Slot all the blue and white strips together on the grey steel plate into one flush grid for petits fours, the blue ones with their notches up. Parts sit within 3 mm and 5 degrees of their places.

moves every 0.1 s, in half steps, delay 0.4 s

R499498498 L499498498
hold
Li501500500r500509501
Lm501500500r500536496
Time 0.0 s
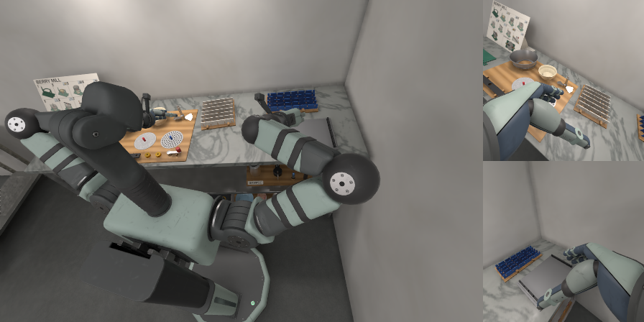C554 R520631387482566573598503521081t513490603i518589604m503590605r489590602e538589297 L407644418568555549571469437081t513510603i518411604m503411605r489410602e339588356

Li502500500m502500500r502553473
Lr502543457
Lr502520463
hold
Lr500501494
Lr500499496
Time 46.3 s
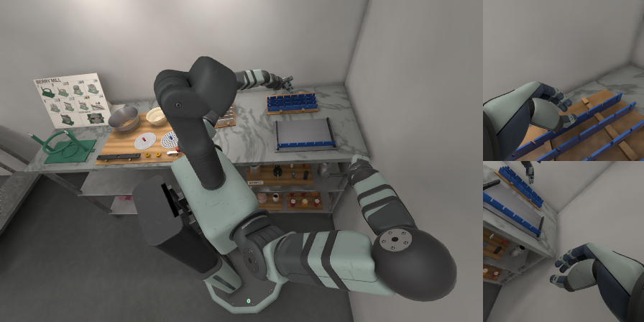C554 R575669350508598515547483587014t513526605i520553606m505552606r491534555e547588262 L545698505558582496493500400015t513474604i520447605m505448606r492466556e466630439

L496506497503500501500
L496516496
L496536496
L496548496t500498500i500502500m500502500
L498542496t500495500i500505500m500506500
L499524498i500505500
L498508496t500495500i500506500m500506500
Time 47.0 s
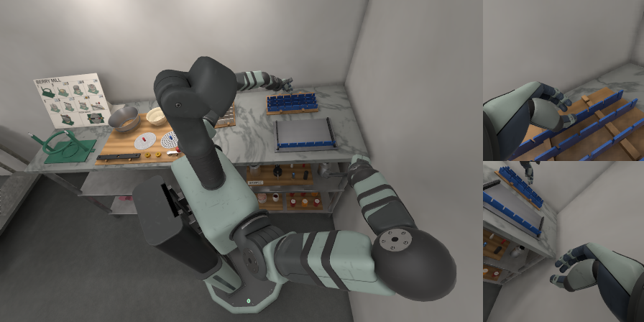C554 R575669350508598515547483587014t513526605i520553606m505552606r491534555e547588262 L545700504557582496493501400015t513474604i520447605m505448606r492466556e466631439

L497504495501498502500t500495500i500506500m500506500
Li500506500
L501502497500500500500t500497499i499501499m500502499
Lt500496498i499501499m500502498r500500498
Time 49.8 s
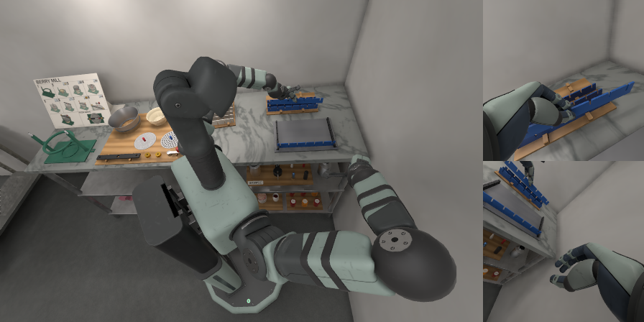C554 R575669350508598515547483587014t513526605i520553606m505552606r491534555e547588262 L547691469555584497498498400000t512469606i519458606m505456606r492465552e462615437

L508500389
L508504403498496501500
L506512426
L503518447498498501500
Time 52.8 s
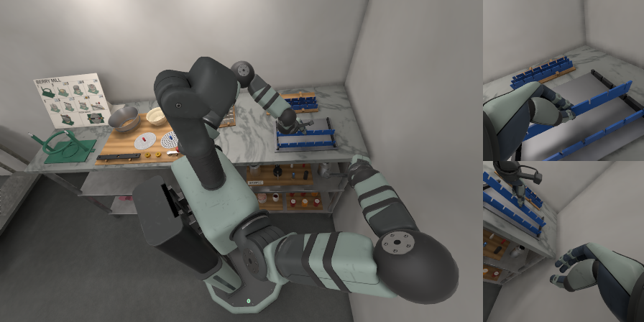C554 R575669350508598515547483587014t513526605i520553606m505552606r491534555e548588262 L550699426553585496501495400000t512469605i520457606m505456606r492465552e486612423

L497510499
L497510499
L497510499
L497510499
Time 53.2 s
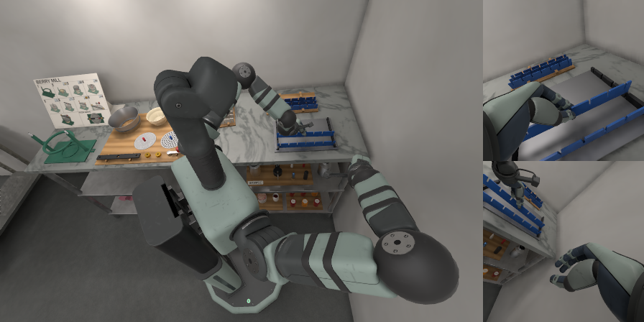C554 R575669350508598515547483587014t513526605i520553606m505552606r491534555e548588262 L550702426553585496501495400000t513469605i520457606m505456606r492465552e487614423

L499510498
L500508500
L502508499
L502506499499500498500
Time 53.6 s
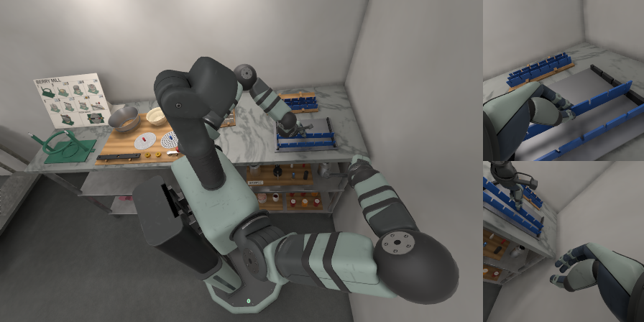C554 R575669350508598515547483587014t513526605i520553606m505552606r491534555e548588262 L550704425553585496501495400000t513469605i520457606m505456606r492465552e488615423

L500506500501500497500
L497504499500500496500
L496506497499500494500
L495506498499500494500
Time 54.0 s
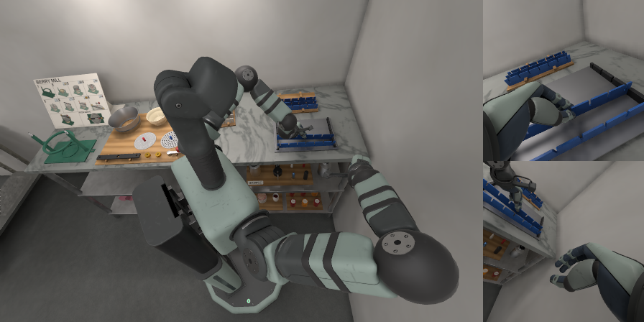C554 R575669350508598515547483587014t513526605i520553606m505552606r491534555e548588262 L551706425553585496501495400000t512469605i520457606m505456606r492465552e489617423

L496506500500500496500
hold
hold
hold
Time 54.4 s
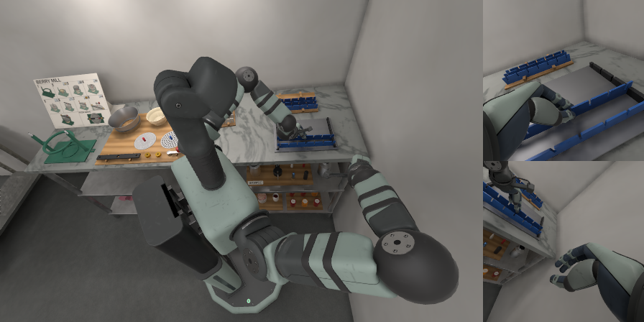C554 R575669350508598515547483587014t513526605i520553606m505552606r491534555e548588262 L551707425555583496501495400000t512468605i520457606m505456606r492465552e489618423

Lt500497499m500502499
Lt499500500m500501500
Lt500501500i500499500m500499500
hold
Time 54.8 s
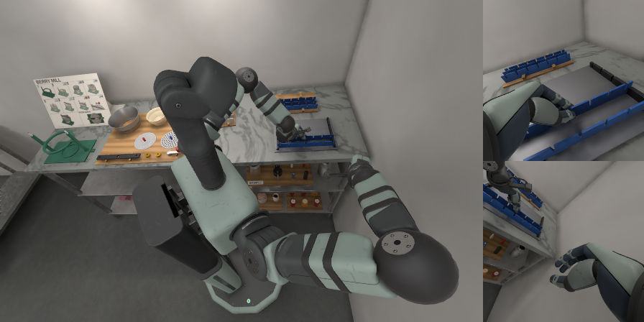C554 R575669350508598515547483587014t513526605i520553606m505552606r491534555e548588262 L551708425557582496501495400000t513468605i520457606m505456606r492465552e488619424

L499494498t500501500i500498501m500498500
L499484498t500501500i500497501m500498500
L497464499t500505500i500491501m500495500e487484504
L496448504t500506499i500488500m500493499r500501502
L495446522t500504499i500492499
L494454547502502499500t500501499i500496498r500500502
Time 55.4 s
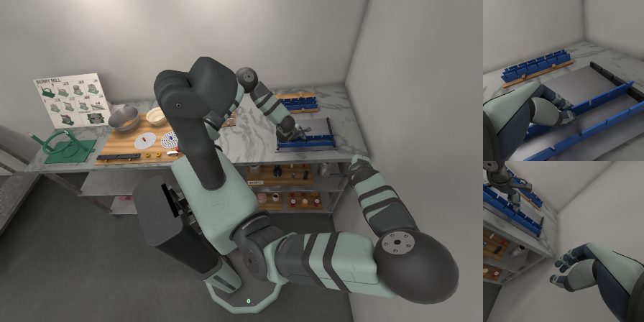C554 R575669350508598515547483587014t513526605i520553606m505552606r491534555e548588262 L551708425556582496501494400002t512470606i519457606m505455606r492465552e488619424

L489472581t500499500i501500499
L486488607502502499500t500499500r500500501
L484496622502504499500
L484498622502504499500
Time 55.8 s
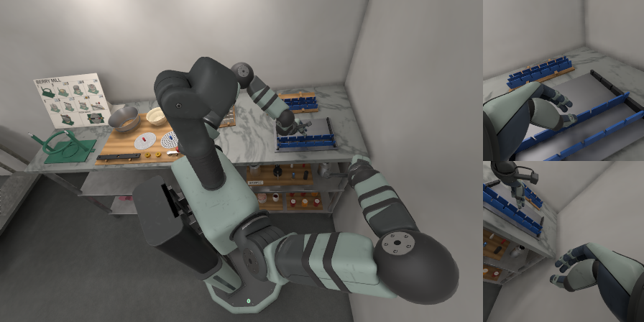C554 R575669350508598515547483587014t513526605i520553606m505552606r491534555e548588262 L550699427557582496501495400015t512475605i519448607m505448605r492466554e484614425

L484498622504504500500
L484498622504504500500
L485498619
L484498617502504499500
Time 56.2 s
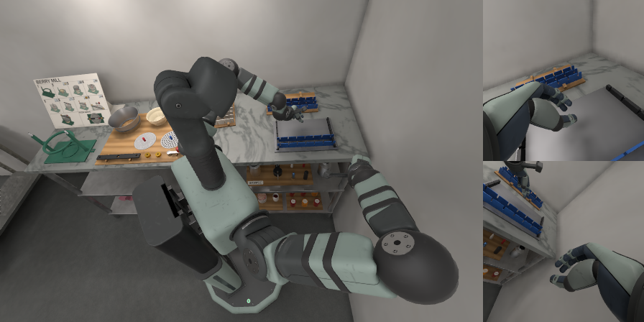C554 R575669350508598515547483587014t513526605i520553606m505552606r491534555e548588262 L549696447557582496499496400015t512475605i520447606m505447605r492466555e470613433

L487498605
L488500593504502498500
L492502569504502500500
L493506544
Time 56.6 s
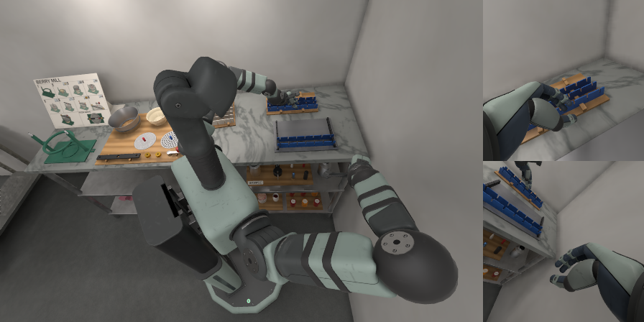C554 R575669350508598515547483587014t513526605i520553606m505552606r491534555e548588262 L546696473557582496496498400015t512474605i520447606m505447605r492466555e461618438

L495514522
L497522508
L498518501
L499510498
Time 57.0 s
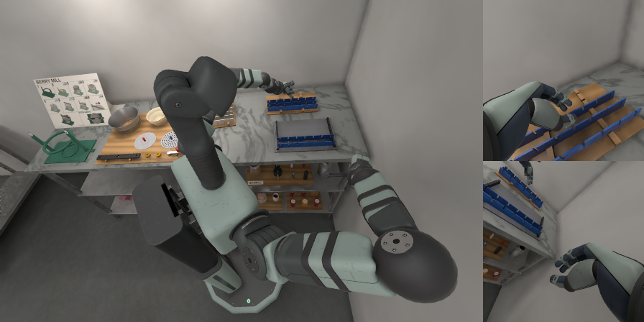C554 R575669350508598515547483587014t513526605i520553606m505552606r491534555e548588262 L544696494557582496494500400015t512474605i520447606m505447605r492466555e462623439

L499502498
hold
hold
hold
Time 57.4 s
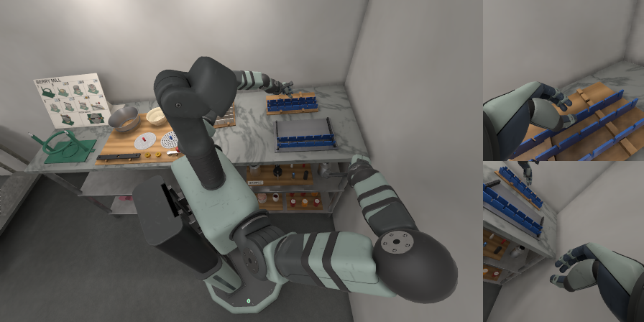C554 R575669350508598515547483587014t513526605i520553606m505552606r491534555e548588262 L544700497557582496494500400015t512474605i520447606m505447605r492466555e463626440

hold
L500498496
hold
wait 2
L498504496
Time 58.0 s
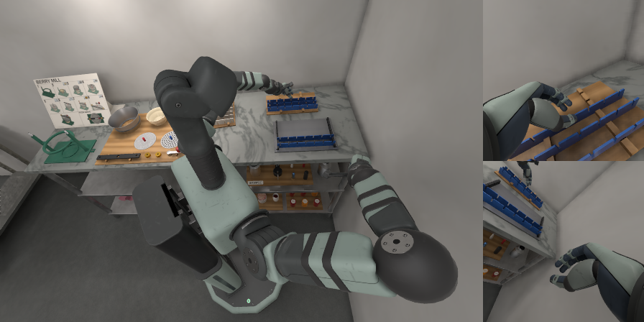C554 R575669350508598515547483587014t513526605i520553606m505552606r491534555e548588262 L544701497557582496494500400015t512474605i520447606m505447605r492466555e463626440

L498512496
L498526496
L499534498t500497500i500503500m500502500
L499530498t500494500i500506500m500505500
L500520496i500506500
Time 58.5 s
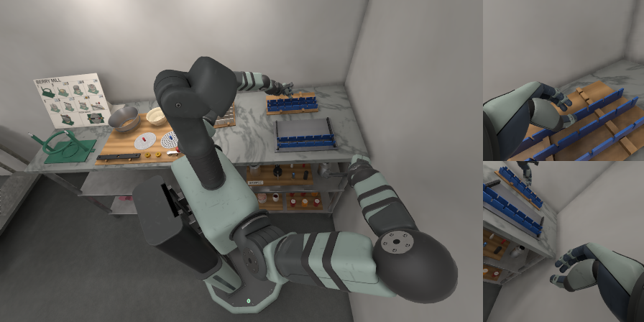C554 R575669350508598515547483587014t513526605i520553606m505552606r491534555e548588262 L544701496557582496494500400015t512474605i520447606m505447605r492466555e463626440

L498508496t500494500i500506500m500505500
Lt500494500i500506500m500505500
Lt500494500i499502499m500505500
Lt500498499i499503499m500501499
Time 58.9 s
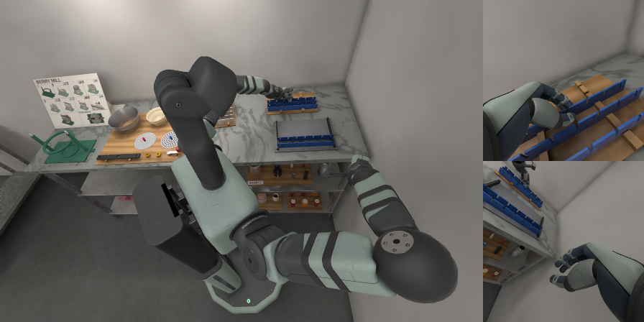C554 R575669350508598515547483587014t513526605i520553606m505552606r491534555e548588262 L545708496557582496494500400008t512471605i520451606m505450605r492466555e465630440

Lt501494497i499504498m500502498r500499500
Lr500500499
Li499505499m499503499r500500498
L499496498t500494499
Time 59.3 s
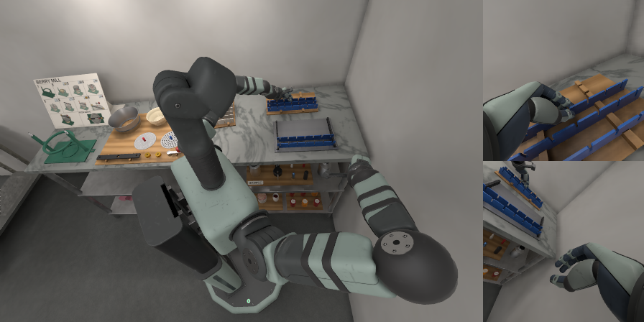C554 R575669350508598515547483587014t513526605i520553606m505552606r491534555e548588262 L544708496557582497494500400000t512467606i520455606m506454606r492466554e465631440

L499486498t500494499i499504499m500502500
L499464498t501495499e487488502
L496442497500502500500i499503499e481476503
L496446497e488474499
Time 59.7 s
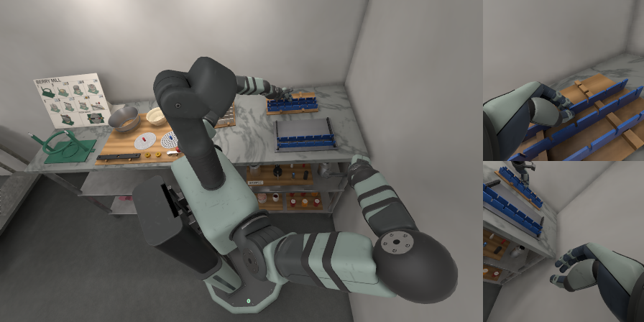C554 R575669350508598515547483587014t513526605i520553606m505552606r491534555e548589262 L545708496557582497494500400000t513467604i521456606m505454605r492466552e465631440

L498464496
L501484497
L501492497r500500501
hold
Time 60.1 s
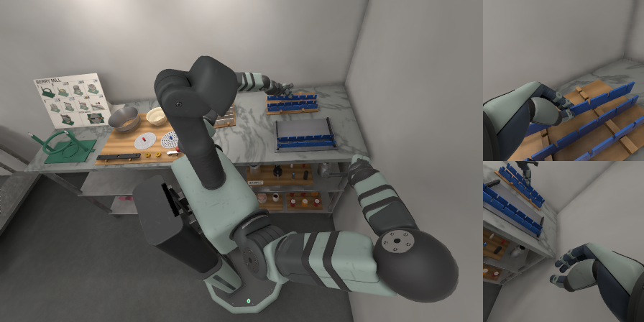C554 R575669350508598515547483587014t513526605i520553606m505552606r491534555e548588262 L545700496557582496493500400000t512467605i521456606m506454606r492466552e463628440

hold
hold
hold
L500494491
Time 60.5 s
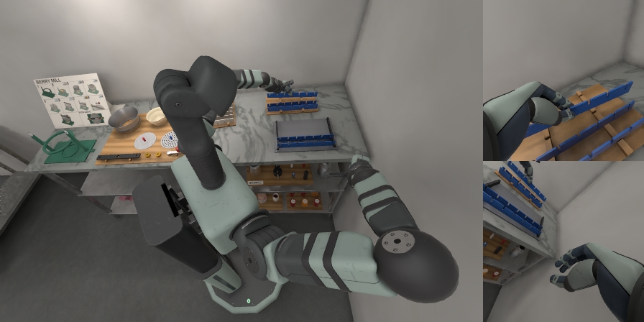C554 R575669350508598515547483587014t513526605i520553606m505552606r491534555e548588262 L545697496557582496493500400000t512467605i521456606m506454606r492466552e462625440

L501490479500498500500
L505482451498498501500
L508480422496496502500
L512484398
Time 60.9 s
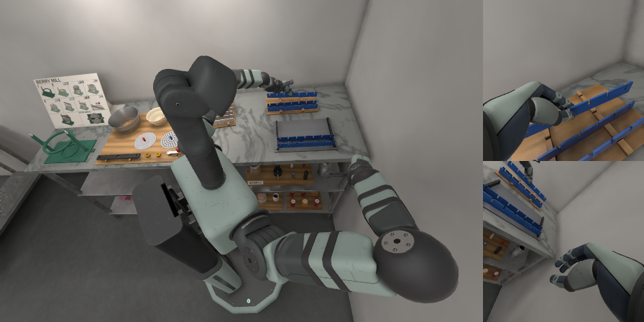C554 R575669350508598515547483587014t513526605i520553606m505552606r491534555e548588262 L544697496557582496493500400000t512467605i521456606m506454606r492466553e462625440

L515492386497496504500
L515496381497496504500
L513498382497494504500
L513496382497496504500
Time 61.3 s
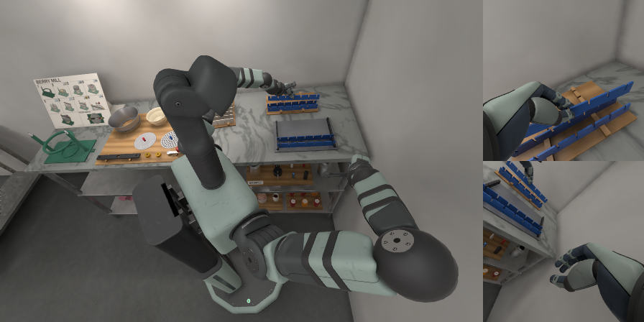C554 R575669350508598515547483587014t513526605i520553606m505552606r491534555e548588262 L546694485556583496495498400000t512467605i521456606m506454606r492466553e460621439

L513498386497496504500
L512502398497496504500
L511506410497496504500
L508512431e547508477
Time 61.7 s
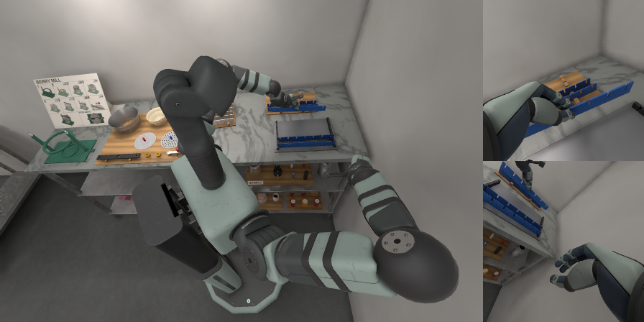C554 R575669350508598515547483587014t513526605i520553606m505552606r491534555e548588262 L548694460555584496499496400000t512467605i521456606m506454606r492466553e465615436

L505518451498498501500e536510482
L500516473e523508489
L498508487e513508496
L498502496
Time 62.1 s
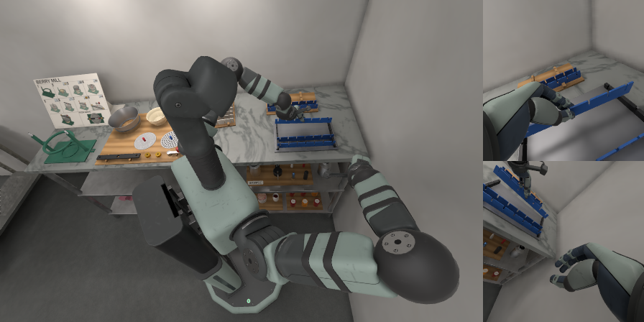C554 R575669350508598515547483587014t513526605i520553606m505552606r491534555e548588262 L551695440552585496501495400000t512467605i521456606m506454606r492466553e476611429

hold
hold
hold
hold
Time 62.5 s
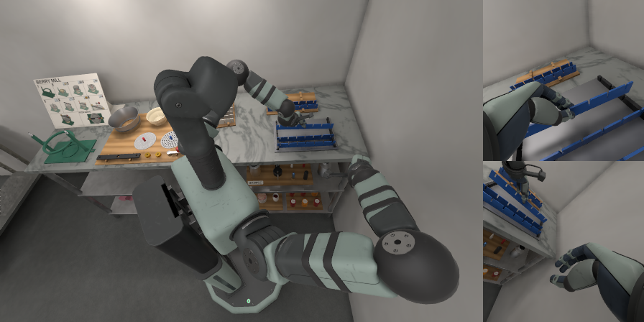C554 R575669350508598515547483587014t513526605i520553606m505552606r491534555e548588262 L551698435552585496502494400000t512467605i521456606m506454606r492466553e481613427

hold
L497500499
hold
hold
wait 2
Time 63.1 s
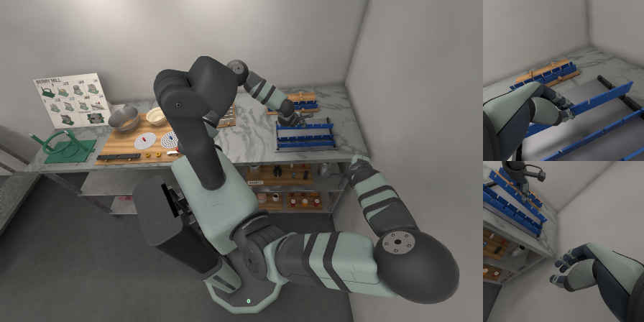C554 R575669350508598515547483587014t513526605i520553606m505552606r491534555e548588262 L551698435552585496502494400000t512467605i521456606m506454606r492466553e481613427

L498498501
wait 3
L497500499
L496504500497500499500
L496508500
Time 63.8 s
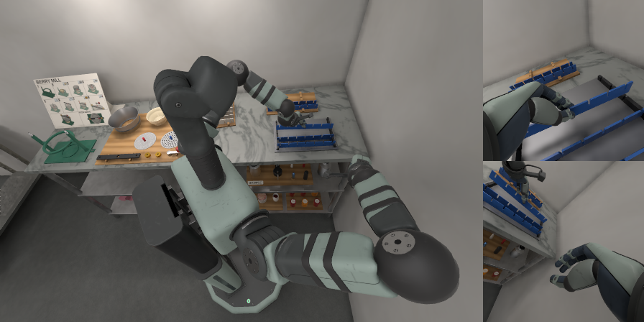C554 R575669350508598515547483587014t513526605i520553606m505552606r491534555e548588262 L551698435552585496502494400000t512467605i521456606m506454606r492466553e481613427

L496510500
L497508499
L499508498
L499510498
L499510498
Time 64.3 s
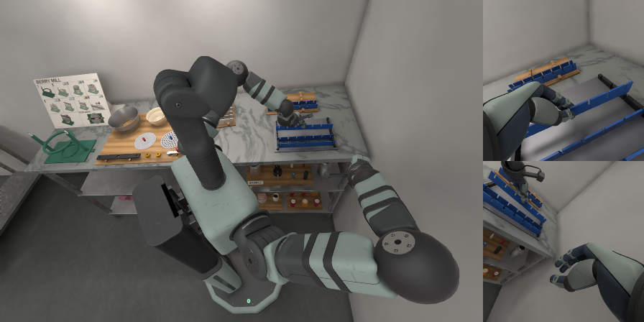C554 R575669350508598515547483587014t513526605i520553606m505552606r491534555e548588262 L551699435552585495502493400000t512467605i521456606m506454606r492466553e480614428

L499510498
L498510501
L497510499
L497508499
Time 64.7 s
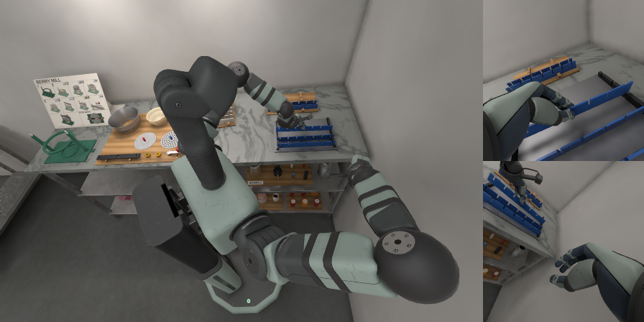C554 R575669350508598515547483587014t513526605i520553606m505552606r491534555e548588262 L551702435552585495502493400000t512467605i521456606m506454606r492466553e481615428

L499508498
L502508499
L502508499
L502506499
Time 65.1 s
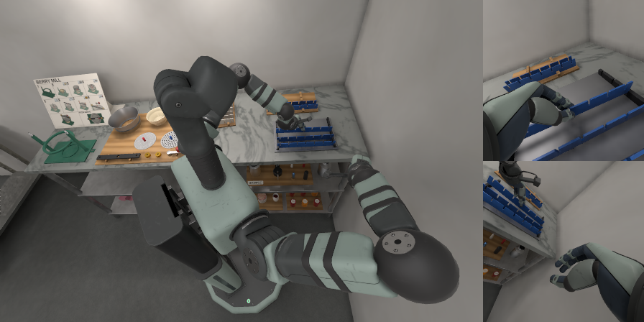C554 R575669350508598515547483587014t513526605i520553606m505552606r491534555e548588262 L551704435552585495502493400000t512467605i521456606m506454606r492466553e482616428

L499504498499498498500
L497506499500498496500
L497506499499500494500
L496506500499500494500
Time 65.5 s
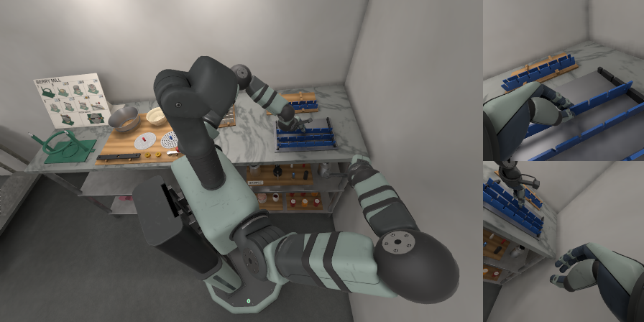C554 R575669350508598515547483587014t513526605i520553606m505552606r491534555e548588262 L552706435552585495502493400000t512467605i521456606m506454606r492466553e483618428

L495504498500500496500
hold
L497500499
hold
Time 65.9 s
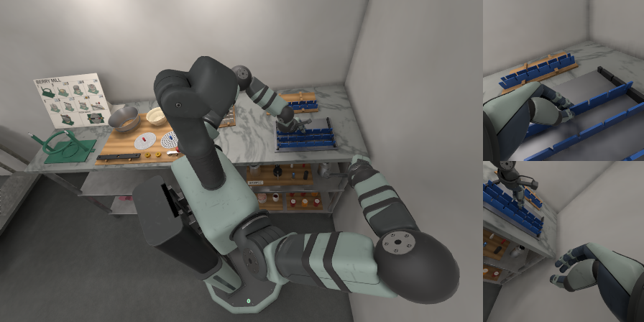C554 R575669350508598515547483587014t513526605i520553606m505552606r491534555e548588262 L552707435555583495502492400000t512467605i521456606m506454606r492466553e483619428

hold
Lt501497499i500501499m500501499
L497502499t499500500i500501500m500500501
Lt500501500i500499500m500499500
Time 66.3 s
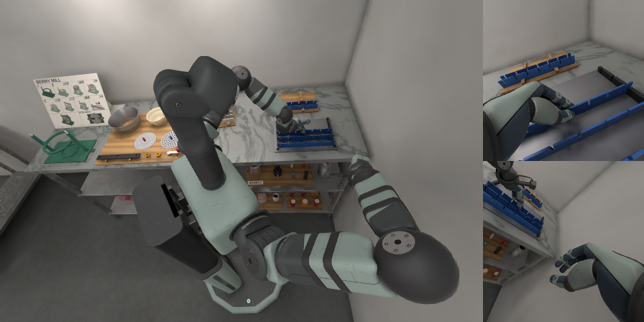C554 R575669350508598515547483587014t513526605i520553606m505552606r491534555e548588262 L551708435556583495502492400000t512467605i521456606m506454606r492466553e482620429

L499498498m500499500
L499492498t500501500i499499500m500499500
L500484500t500501500i501494501m500498500
L497468499t500505500i501492500m500495500
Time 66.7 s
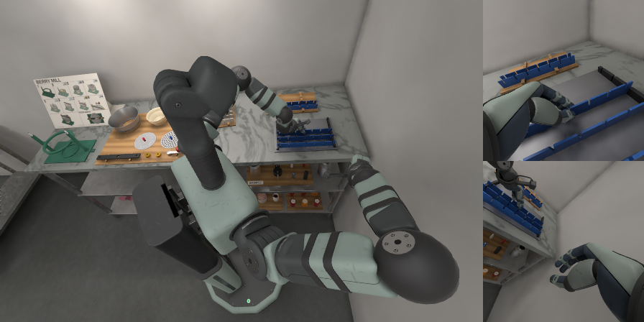C554 R575669350508598515547483587014t513526605i520553606m505552606r491534555e548588262 L551708435556583495502492400001t512468605i521455606m506454606r492466553e482620429

L496452502t500507499i500487500m500493499r500500501
L495446518t500504499i499493498m500496499r500500502
L491454540502502499500
L487470573504504498500i500501500r500500502
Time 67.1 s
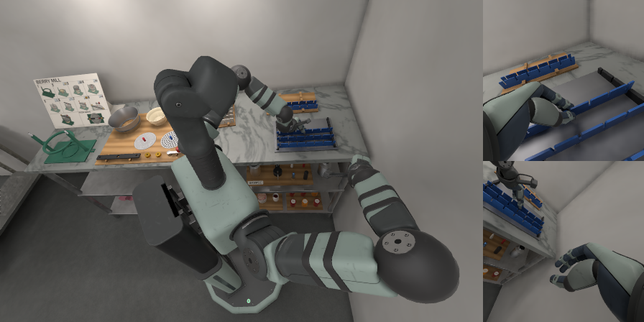C554 R575669350508598515547483587014t513526605i520553606m505552606r491534555e548588262 L551706435556583495502492400004t512470605i520455606m506452606r492466553e482619429

L482488598504504498500
L480496613504504498500
L480498617504506500500
L480498617506506499500t500499500e456526524
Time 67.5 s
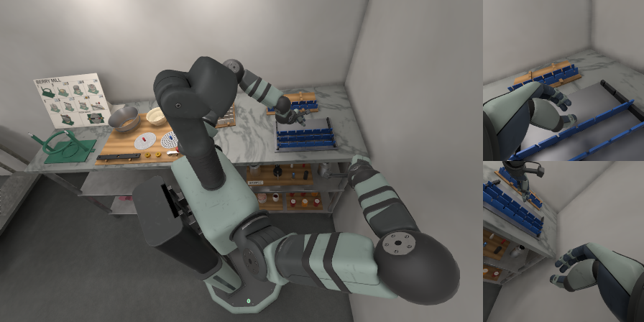C554 R575669350508598516547482587014t513526605i520553606m505552606r491534555e548588262 L551697441556582495501493400015t512475604i520446605m506447605r492466555e476613430

L479498611506506499500e467528519
L482500598e479526512
R499498498 L485498583504504498500e494524510
L490502561
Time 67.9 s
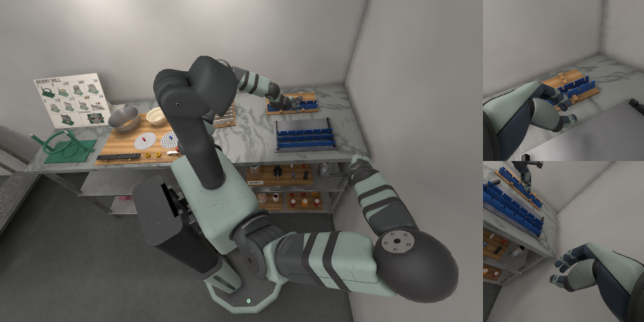C554 R575669350508598515547483587014t513526605i520553606m505552606r491534555e548588262 L547696465557582495497496400015t512475604i520448606m506447605r492466556e464615436

L491508540
L495516521502500499500
L496522506
L497518499
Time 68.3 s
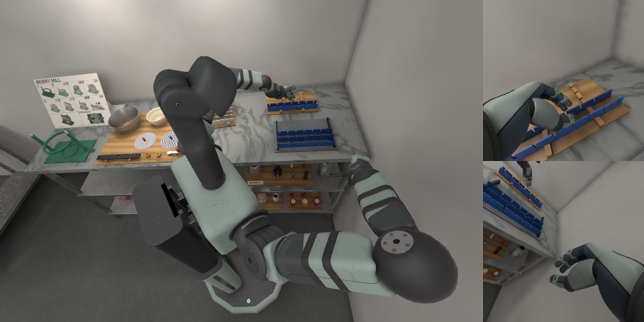C554 R575669350508598515547483587014t513526605i520553606m505552606r491534555e548588262 L544696485557582496494499400014t512474604i520448606m506447605r492466556e459620439

L499510498
hold
hold
hold
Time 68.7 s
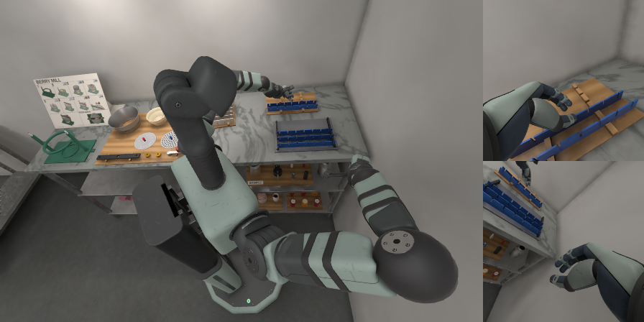C554 R575669350508598515547483587014t513526605i520553606m505552606r491534555e548588262 L544700489558582496494500400014t512474604i520448606m506447605r492466556e460624440

hold
hold
L500498496
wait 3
L499502498
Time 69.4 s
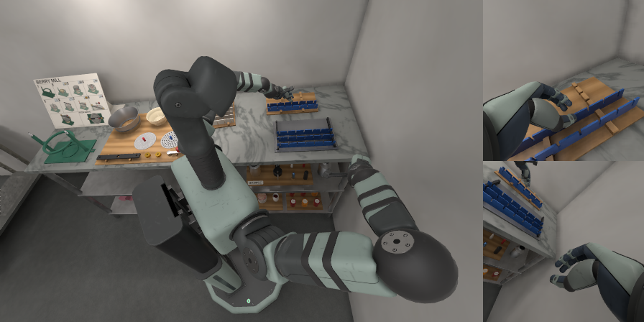C554 R575669350508598515547483587014t513526605i520553606m505552606r491534555e548588262 L544701489558582496494500400014t512474604i520448606m506447605r492466556e460624440

L497510499
L497526499
L497536499t500499500i500503499m499501500
L499530498t500495500i500506499m499504500
L499518498i500506500
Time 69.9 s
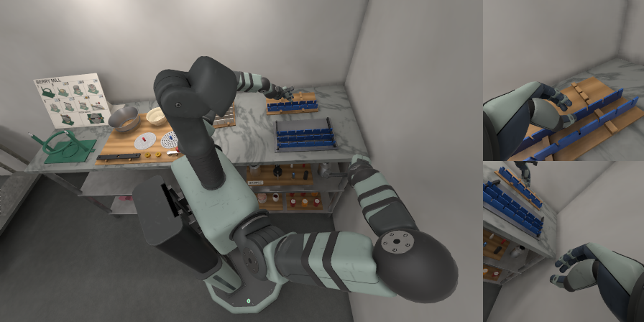C554 R575669350508598515547483587014t513526605i520553606m505552606r491534555e548588262 L544701489558582496494500400014t512474604i520448606m506447605r492466556e460624440

Lt500495500m500504500
L498506496t500496500i500505500m500504500
Lt500496500i500505500m500504500
Lt500495500i500501500m500504500
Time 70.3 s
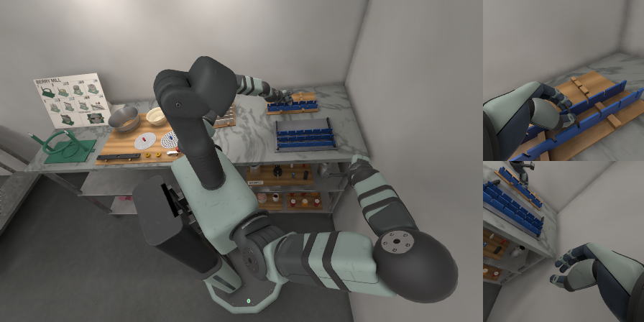C554 R575669350508598515547483587014t513526605i520553606m505552606r491534555e548588262 L544707489557582496494500400010t512472604i520450605m505449605r492466555e462628440

Lt500501500i499500499m500505500
Lt500496498i499505498m500501499r500500501
L500502496t501494498r500500499
L500498496501502502500t500494498i500502499r500500498
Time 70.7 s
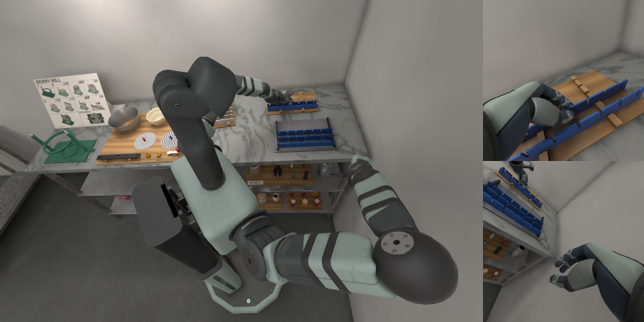C554 R575669350508598515547483587014t513526605i520553606m505552606r491534555e548588262 L544708489558582497494500400001t512468605i521455606m505454605r492466554e462628440

L500488496
L500462496t500495499i499500500
L500440496
L498446496
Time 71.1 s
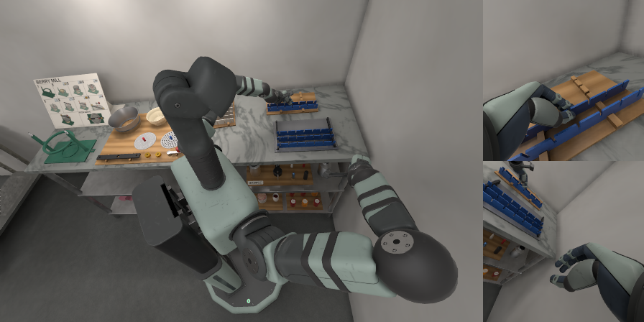C554 R575669350508598515547483587014t513526605i520553606m505552606r491534555e548588262 L544708489558582497494500400000t513468605i520457606m505455605r492466554e463628440

L498464496i501500500
L499484498
Lt502496499
hold
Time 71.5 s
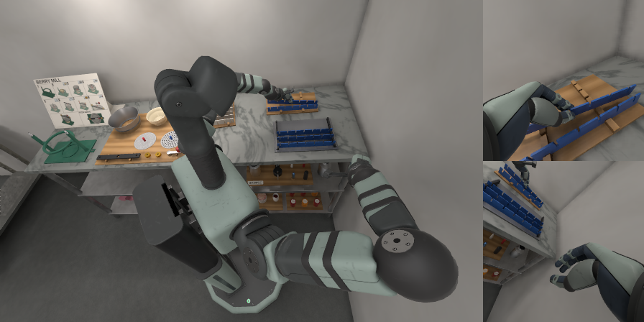C554 R575669350508598515547483587014t513526605i520553606m505552606r491534555e548588262 L544702489557582497493500400000t511468605i519458606m505454605r492466553e461624440

hold
L498490487498500501500
L502484472496498502500
L511478441495494503500
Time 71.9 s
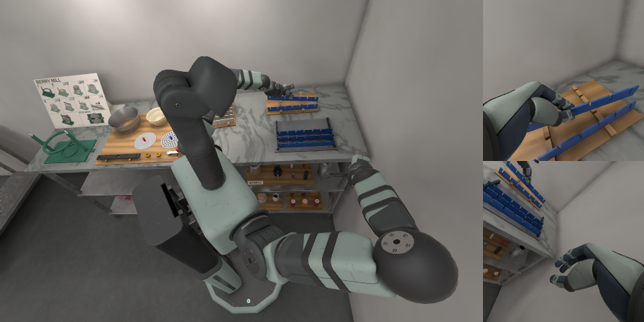C554 R575669350508598515547483587014t513526605i520553606m505552606r491534555e548588262 L544697489557582497493500400000t512468605i520457606m505454605r492466553e460622440

L517478409493490504500
L522484387491486504500
L522492378490486507500
L521498380490486507500
